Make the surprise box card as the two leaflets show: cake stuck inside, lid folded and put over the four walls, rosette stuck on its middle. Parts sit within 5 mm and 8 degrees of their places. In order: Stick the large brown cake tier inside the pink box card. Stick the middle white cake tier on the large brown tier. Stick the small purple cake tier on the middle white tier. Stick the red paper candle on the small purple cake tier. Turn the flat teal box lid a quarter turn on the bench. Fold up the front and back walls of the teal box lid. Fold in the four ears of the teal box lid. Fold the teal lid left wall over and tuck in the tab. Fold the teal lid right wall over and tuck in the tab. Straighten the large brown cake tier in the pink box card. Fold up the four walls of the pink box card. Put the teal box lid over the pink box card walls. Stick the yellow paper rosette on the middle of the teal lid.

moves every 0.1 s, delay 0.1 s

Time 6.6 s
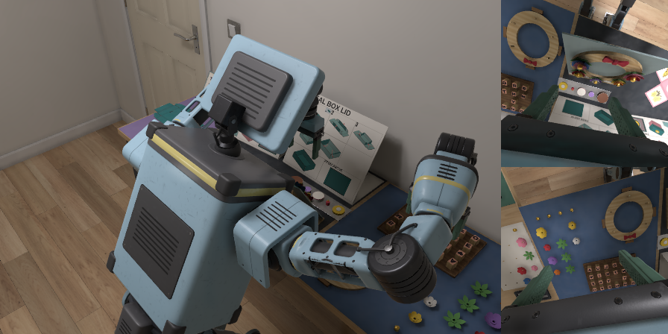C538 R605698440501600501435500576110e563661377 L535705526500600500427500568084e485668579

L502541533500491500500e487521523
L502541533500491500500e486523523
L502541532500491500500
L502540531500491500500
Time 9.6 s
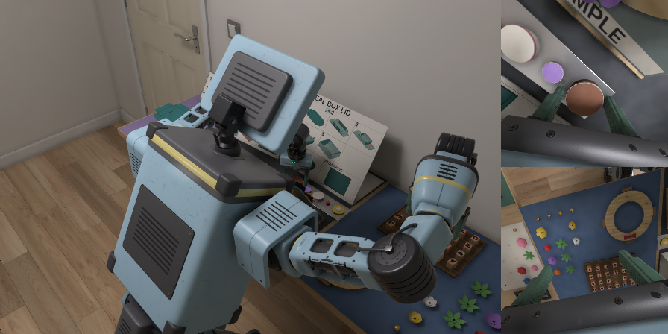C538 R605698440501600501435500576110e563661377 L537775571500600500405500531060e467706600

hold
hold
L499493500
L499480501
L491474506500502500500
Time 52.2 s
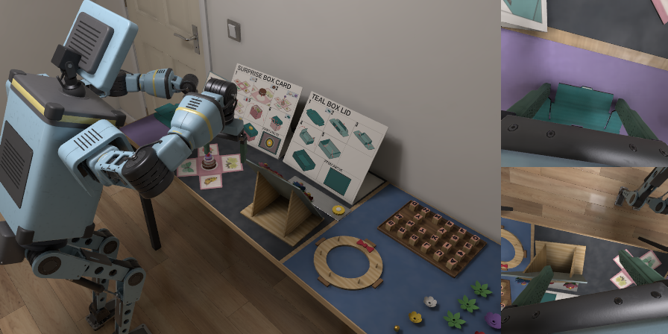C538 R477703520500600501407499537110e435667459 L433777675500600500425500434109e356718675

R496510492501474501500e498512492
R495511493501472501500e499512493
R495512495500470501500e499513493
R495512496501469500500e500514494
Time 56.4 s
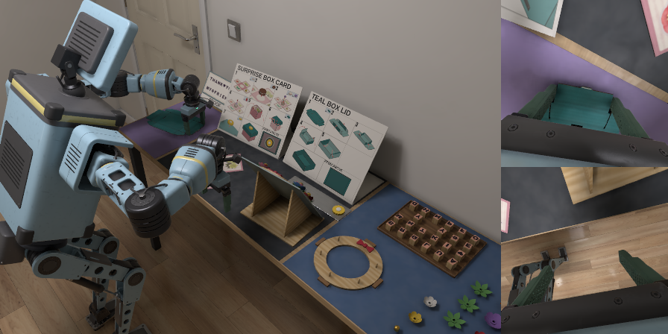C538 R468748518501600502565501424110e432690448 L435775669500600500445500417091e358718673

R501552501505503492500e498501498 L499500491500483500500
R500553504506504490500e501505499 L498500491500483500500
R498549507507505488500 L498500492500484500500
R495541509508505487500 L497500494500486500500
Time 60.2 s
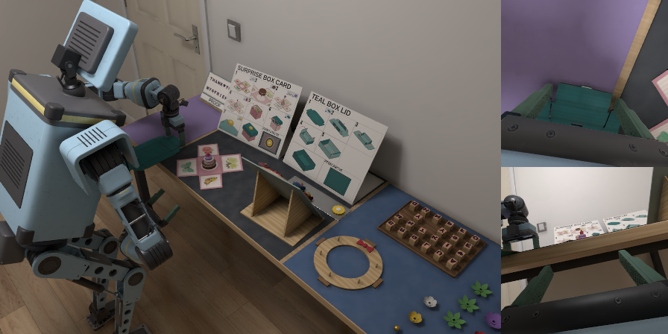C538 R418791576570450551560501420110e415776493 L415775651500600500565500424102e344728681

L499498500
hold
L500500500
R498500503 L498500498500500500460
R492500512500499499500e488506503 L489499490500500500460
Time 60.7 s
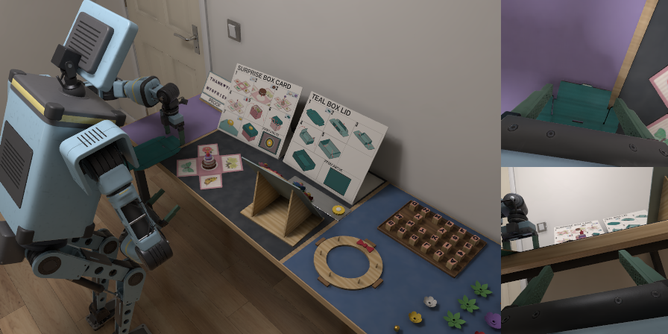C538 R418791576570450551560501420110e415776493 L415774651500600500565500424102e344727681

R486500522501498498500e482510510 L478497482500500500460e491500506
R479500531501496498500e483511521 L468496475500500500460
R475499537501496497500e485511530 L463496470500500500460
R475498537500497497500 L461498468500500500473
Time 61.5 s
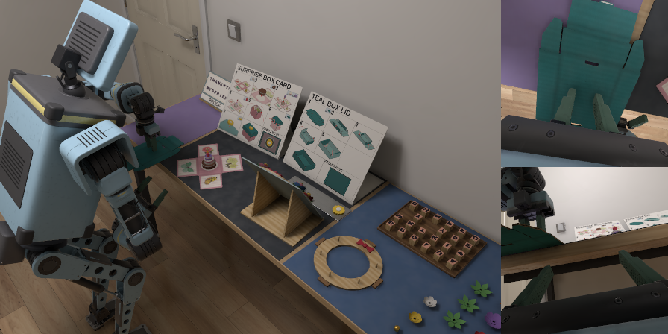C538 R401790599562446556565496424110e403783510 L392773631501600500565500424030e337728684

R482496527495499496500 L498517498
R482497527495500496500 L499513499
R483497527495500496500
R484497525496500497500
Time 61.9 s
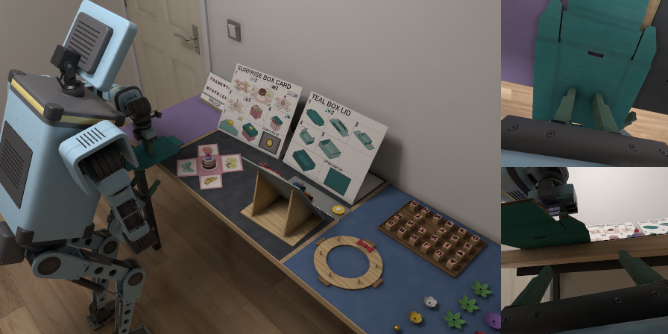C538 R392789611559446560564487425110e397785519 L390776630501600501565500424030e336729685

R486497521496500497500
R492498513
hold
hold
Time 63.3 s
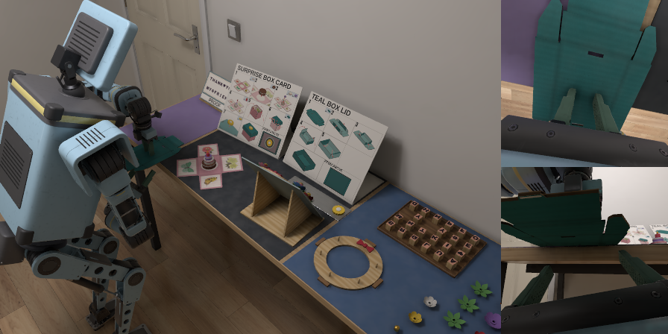C538 R388786620556447564564479426110e394785525 L390776630501600501565500424030e336729684

R504486505495500496500e513498495
R499485505495500496500
R495483509496499496500
R491484513499499498500
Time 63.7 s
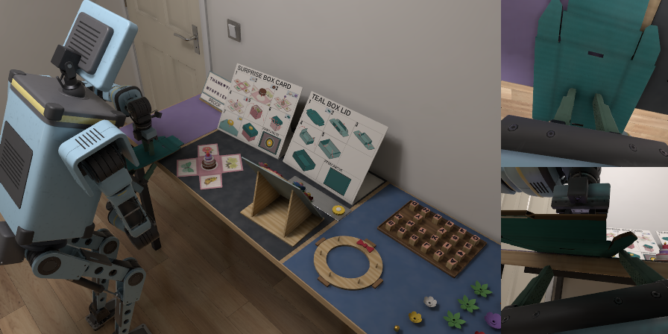C538 R389780622553449567563471428110e399784523 L390776630501600501565500424030e336729684

R488488516502500500500
R489492515504500502500
R491495512505499503500
R494496508505499504500
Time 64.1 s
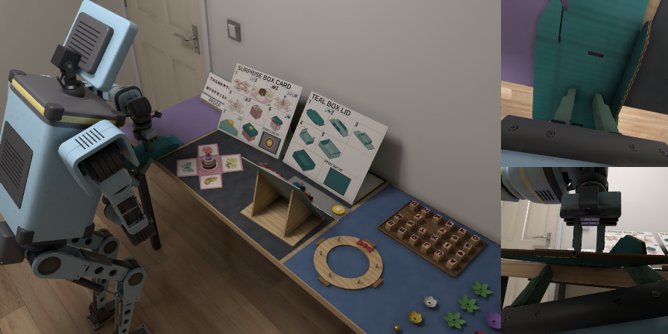C538 R385776627555447565563476427110e395784527 L390776630501600501565500424030e336729684

R496496506505499504500
R496495506506498505500
R496494505507498506500
R497493504508498507500
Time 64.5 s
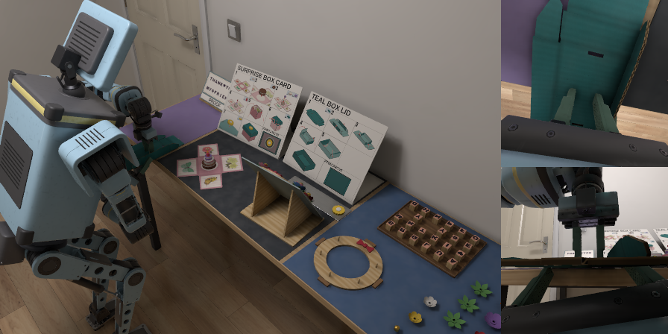C538 R385775627558447561564483425110e393784530 L390776630501600501565500424030e336729685

R499491502510498507500
R501490500511498508500
R502490498510498507500 L499514499
R502492498507499505500 L499513499499499501500
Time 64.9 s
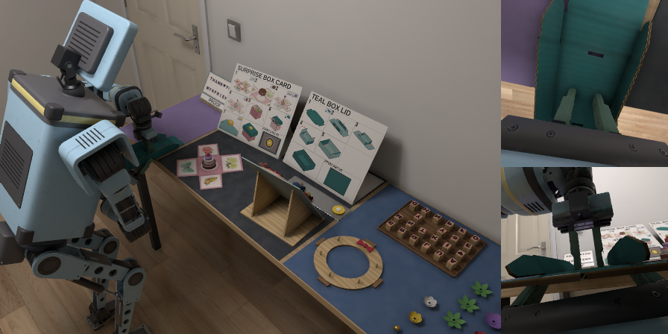C538 R385773627562447557565495424110e391784531 L390776630501600501565500424030e336729684

hold
hold
hold
hold
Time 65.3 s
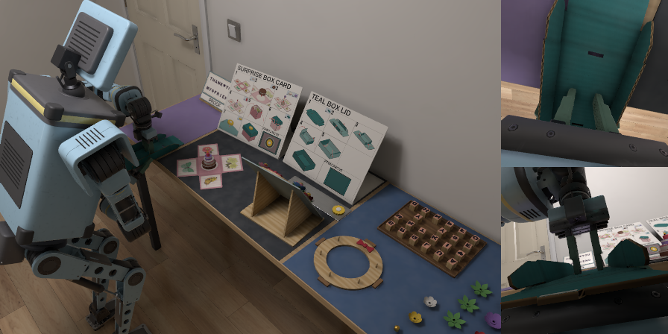C538 R385772626563446556566499425110e390784532 L390776630501600500565500424030e336729684

hold
R502499500501500500490
R502499500501500500490
R500499502500499500490
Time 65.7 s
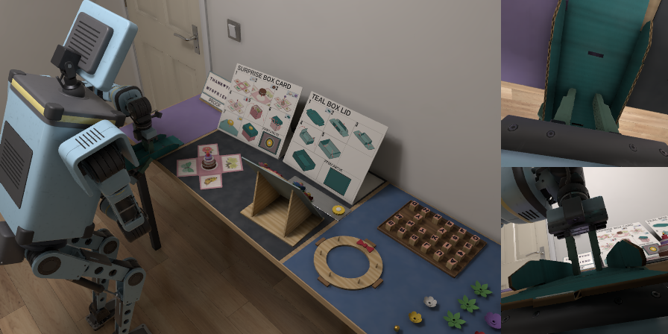C538 R386772626564446555566500425102e391784532 L390776630501600501565500424030e336729684

R500499502
hold
hold
R500499502500500500504 L500503499499500501530
L500492499
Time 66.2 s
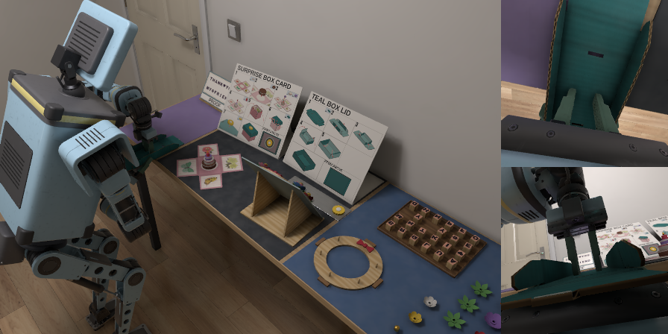C538 R386772626564446555566500425101e391784532 L390776630501600500565500424030e336729684

L502480500
L506473504
L516479512
L526487521
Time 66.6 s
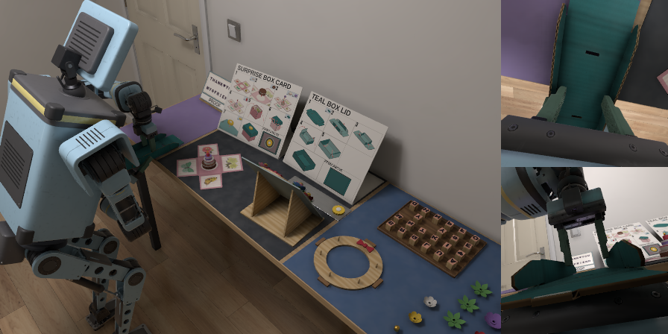C538 R386771627564446555566501425101e390784532 L391769630500600500565500424060e337726685

L532494527
L533497528
L527500523
L520500517
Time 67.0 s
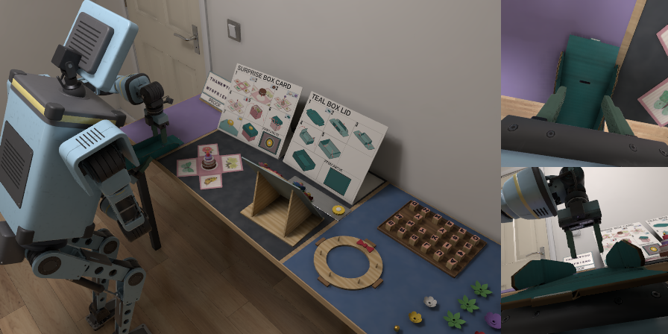C538 R386771627564446555566500425101e391784532 L403766641500600499565500424060e340722685

L512500510
hold
hold
hold
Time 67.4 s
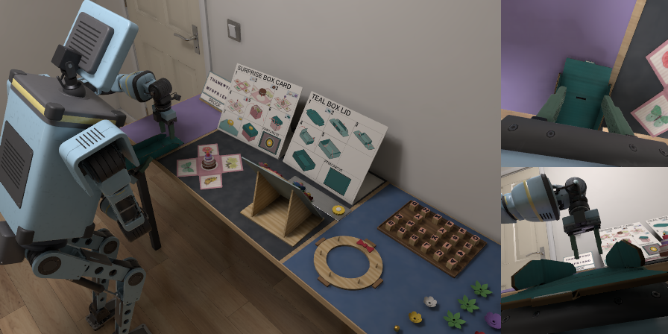C538 R386771627564446555566500425101e390784532 L408765645500600499565500424060e342721684

hold
L500501500501500500540
L500500500501500500540
L500500499500500500540
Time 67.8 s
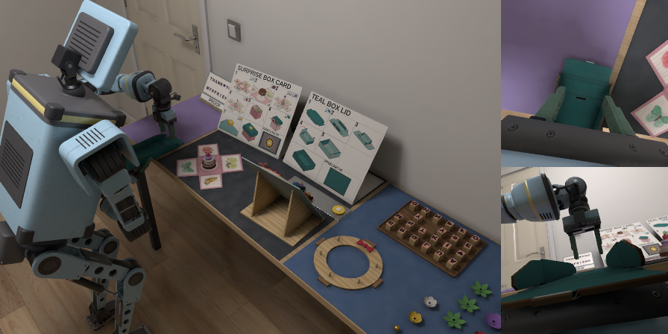C538 R386771627564446555566500425101e390784532 L408766645500600500565500424070e342721684

hold
hold
hold
L500501500
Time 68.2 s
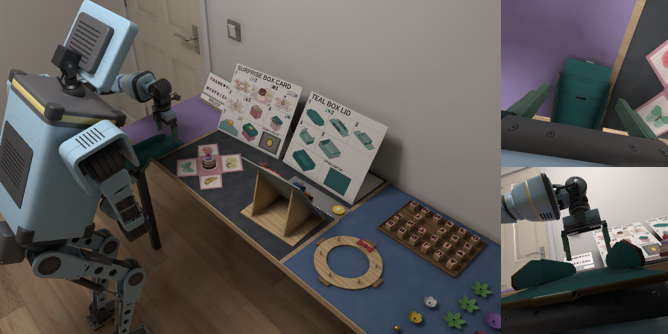C538 R386771627564446555566500425101e390784532 L408766645500600500565500424110e342721684

L499506501
L499512501
L499515501
L500515500
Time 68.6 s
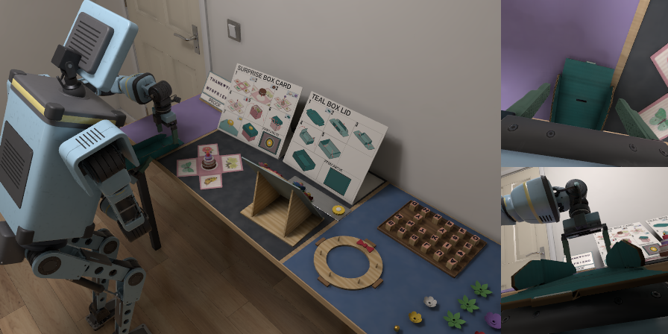C538 R386772627564446555566500425101e390784532 L408769645500600500565500424110e342722684

L500515500
L500513500
L500508500
L500503500
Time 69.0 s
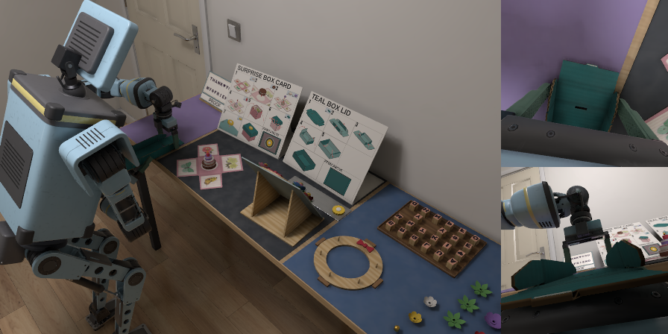C538 R386771627564446555566500425101e390784532 L408775646500600500565500424110e341725683

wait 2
L500500500500500500460
L500500500500500500460
L500500500500500500460
L500500500500500500490
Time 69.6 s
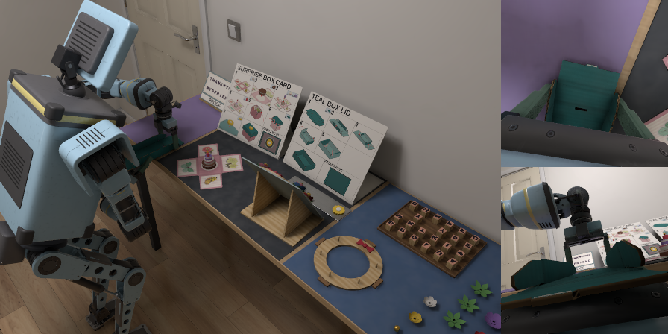C538 R386771627564446555566500425101e390784532 L408775646500600500565500424096e341726683

L500500500500500500460
L500500500500500500490
L500500500500500500490
L500500500500500500490
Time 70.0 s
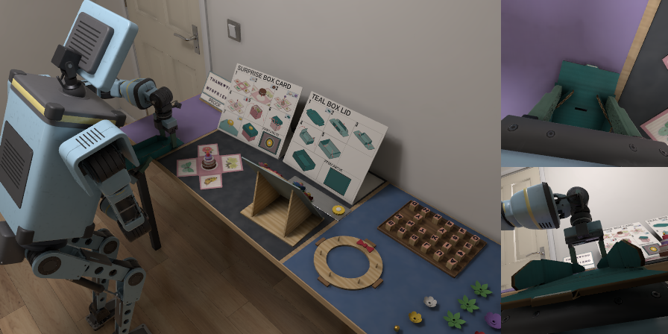C538 R386772626564446555566500425101e390784532 L408775646500600500565500424067e341726683

L499500500500500500490
L499500500500500500490
L500500500500500500481
hold
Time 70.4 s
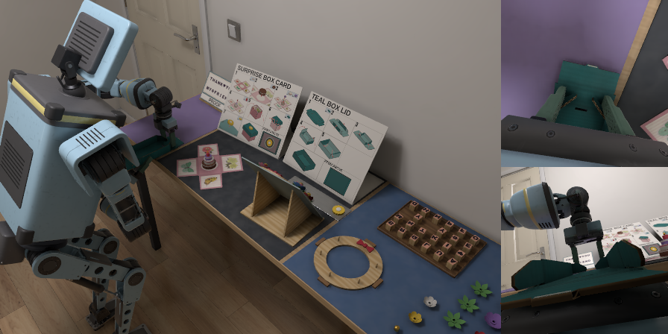C538 R386772626564446555566500425101e390784532 L408775646500600500565500424062e341726683

hold
hold
L495500496
L488500490
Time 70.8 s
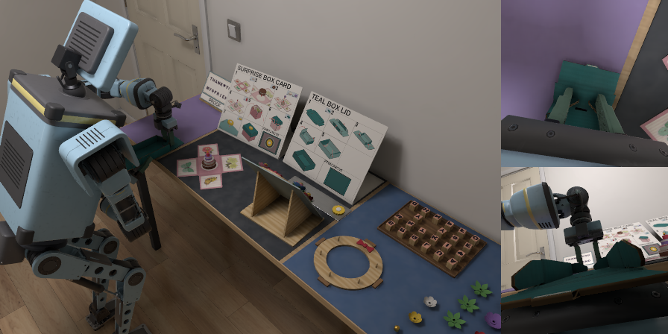C538 R386772626564446555566500425101e390784532 L408775646500600500565500424040e341726683

L482500485
L480500484e494500503
L479500483
L480500483
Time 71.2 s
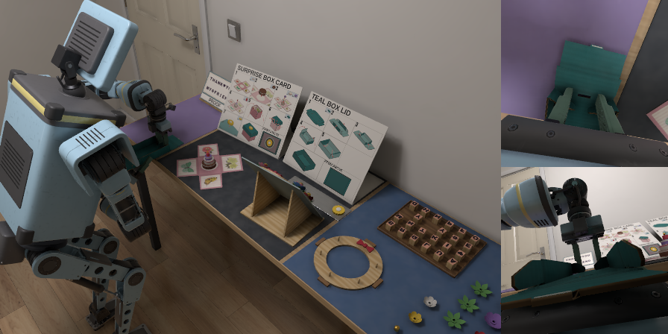C538 R386772626564446555566500425101e390784532 L402775640500600500565500424040e338726684

L479496483
L479488483
R500500500 L477482481
L474478478e503485503
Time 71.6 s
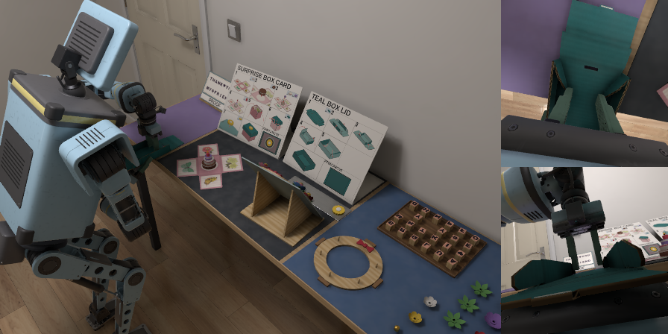C538 R386772627564446555566500425101e390784532 L393773633501600500565500424040e337727685

L470481475e505481503
L467490473e506490500
L468498474e506502497
L473500478e507501497
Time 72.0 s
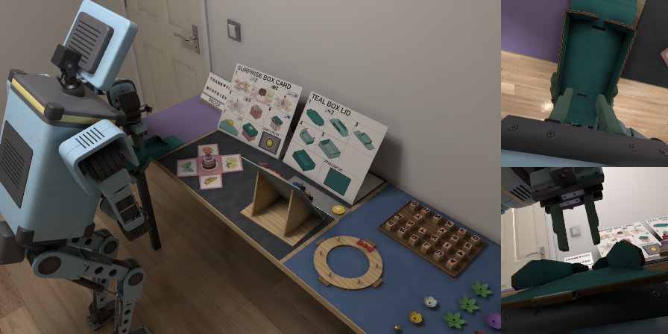C538 R386772626564446555566500425101e390784532 L381765622501600500565500424040e338722686

L482500485e506496498
L493500494e503496500
hold
hold
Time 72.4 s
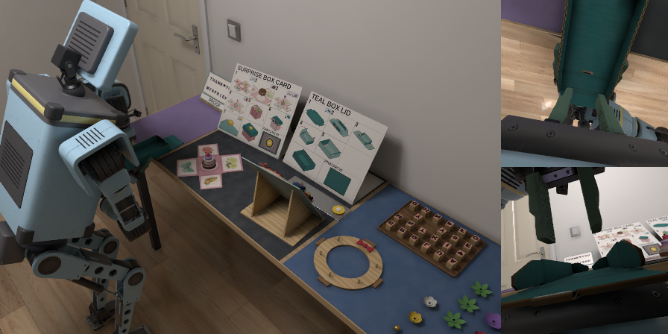C538 R386772626564446555566500425101e390784532 L373765615501600500565500424040e341721685

hold
L500500500
L500500500500499500540
L500500500500499500540
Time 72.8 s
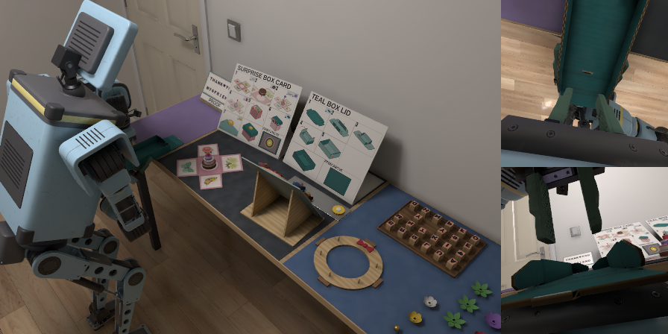C538 R386772626564446555566500425101e390784532 L373765615500600500565500424040e341721685

L500500500500500500540
L500500500500501500540
L500500500500500500534
hold
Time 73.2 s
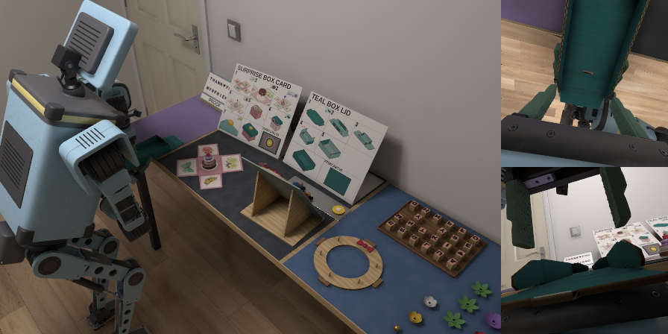C538 R386772626564446555566500425101e390784532 L373765615500600500565500424097e341721685

hold
hold
L500502500
L500509501500501500500
L501517502500502500500
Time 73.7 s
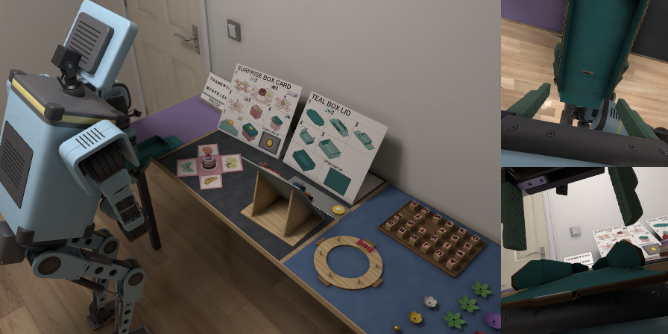C538 R386772626564446555566500425101e390784532 L373766615500600500566500425110e341721685

L501520502
L500519501
L500512500
L500504500
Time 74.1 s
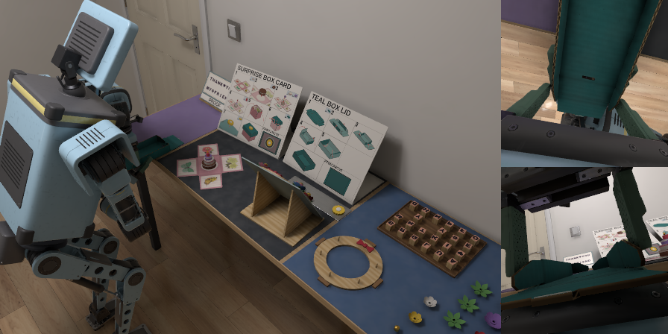C538 R386772627564446555566500425101e390784532 L373773616500600500564500423110e338726684

hold
hold
L500500500500500500460
L500500500500500500460
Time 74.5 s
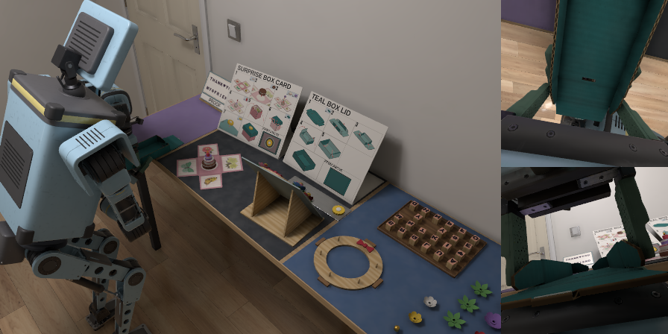C538 R386772626564446555566500425101e390784532 L373774616500600500564500423108e338726684

L500500500500500500460
L500500500500500500490
L500500500500500500467
hold
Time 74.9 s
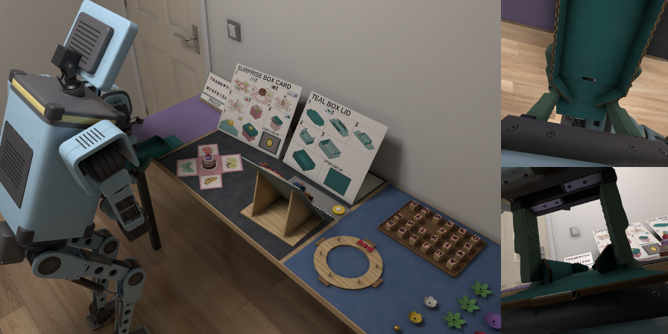C538 R386772627564446555566500425101e390784532 L373774616500600500564500423077e338726684

hold
hold
hold
hold
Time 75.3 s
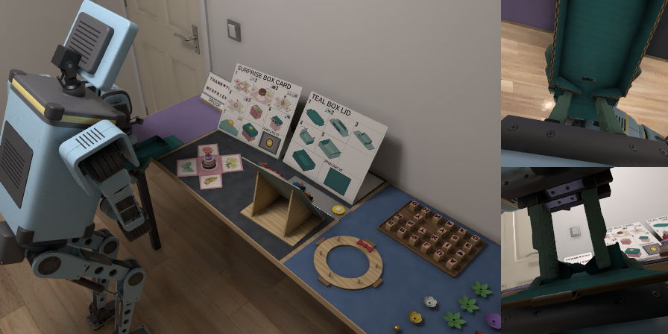C538 R386772627564446555566500425101e390784532 L373774616500600500564500423040e338726684

L504500504
L512500510
L519500515
L521500516
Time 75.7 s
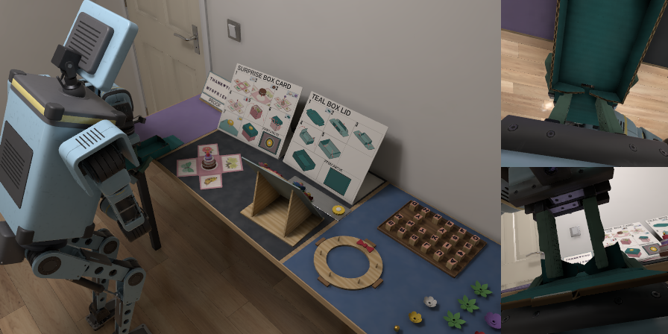C538 R386772627564446555566500425101e390784532 L376774619500600500564500423040e337726685

L521500516500500500500
L521500516e499492503
L520500516
L519502515
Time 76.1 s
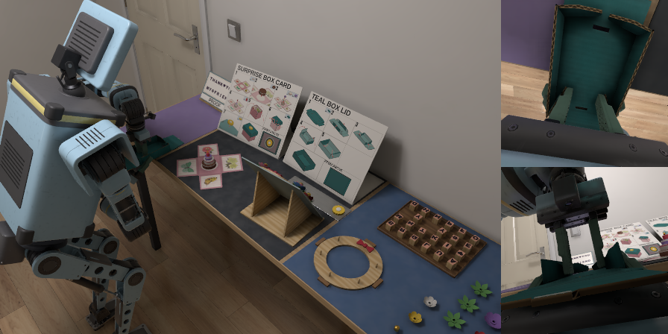C538 R386771627564446555566500425101e390784532 L385774626500600500564500423040e337724686

L515506512
L509510508
L504510503
L502508502
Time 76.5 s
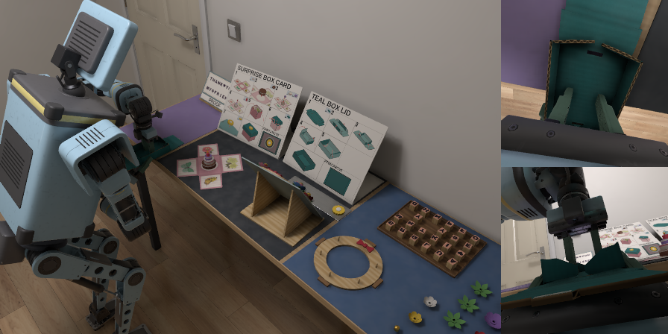C538 R386772627564446555566500425101e390784532 L390776630500600500564500423039e337723686

hold
hold
hold
hold
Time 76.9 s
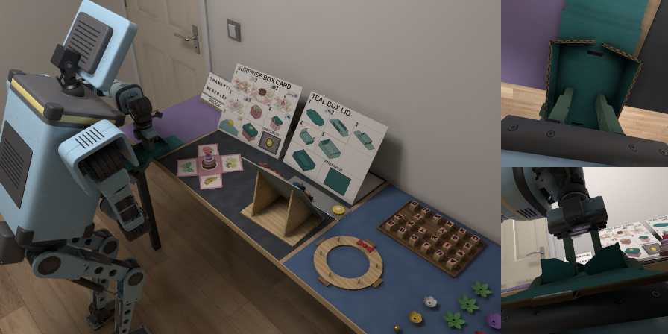C538 R386772627564446555566500425101e390784532 L390776630500600500564500423039e337723686

R501500500500500500500
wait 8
R501500501500500500510
hold
hold
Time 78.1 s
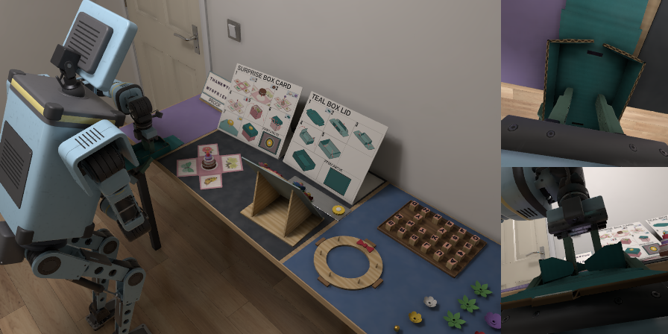C538 R386772627564446555566500425110e391784532 L390776630500600500564500423039e337723686

hold
R503500502
R508498506499500502500
R511497509497499504500
R509498508495499506500
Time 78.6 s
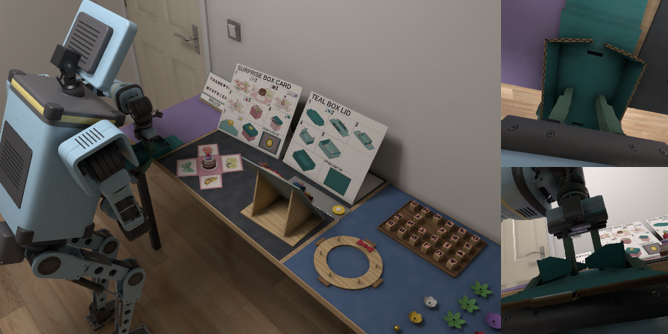C538 R387772627564447556566500425110e391784532 L390776630500600500564500423039e337723686

R505500505494500507500
R504500503494500507500
R504500503494500507500
R504500504494500507500
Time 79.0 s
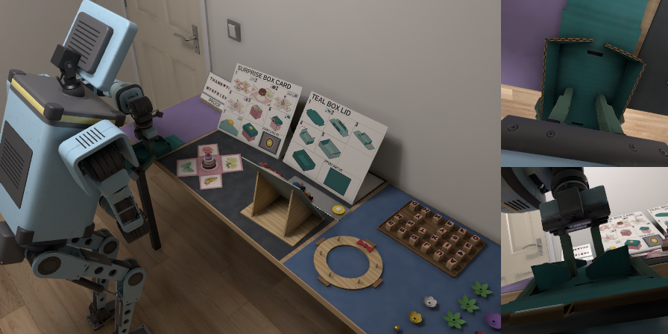C538 R389771629568458560566500425110e390784530 L391776630501600500564500423039e337723686

R505499504494500507500
R505499504494500507500
R505499504494500507500
R505499505494500508500
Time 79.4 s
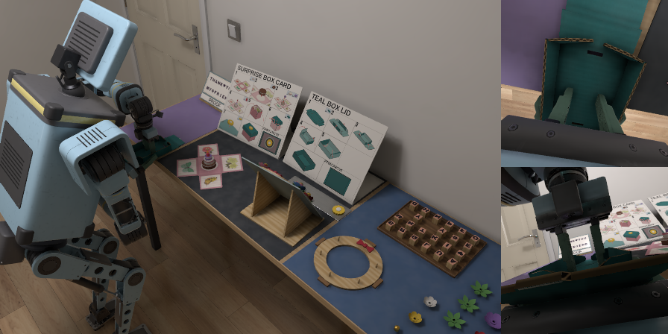C538 R390771630571469563566500425110e388784528 L391776630501600500564500423039e337723686

R506500505493500508500
R506500506493500507500
R507500506494500507500
R506500506494500507500
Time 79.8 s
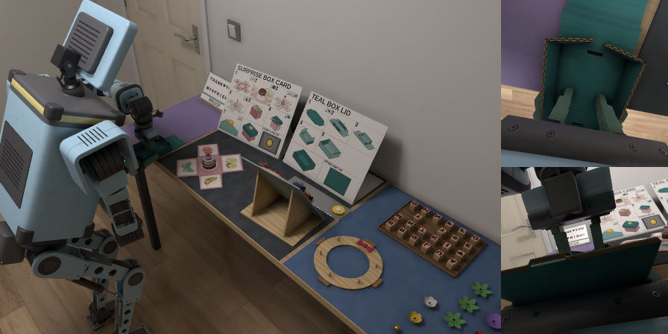C538 R392772631574482565566500425110e385785526 L391776631501600500564500423039e337723686

R506501505494500507500
R506502505494500507500
R507502506494499507500
R508503507496499505500
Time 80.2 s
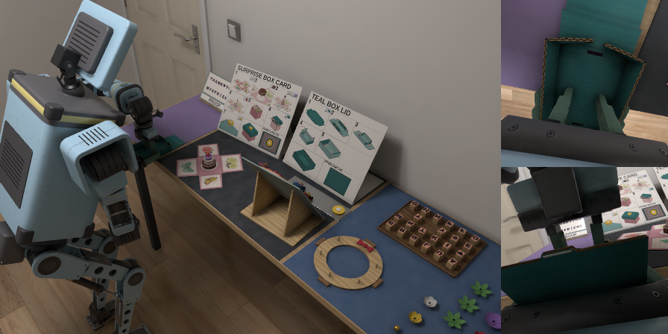C538 R393772633575495565566500424110e383785526 L391776631501600500564500424039e337723686

R509504508
hold
hold
R503503503500499501487
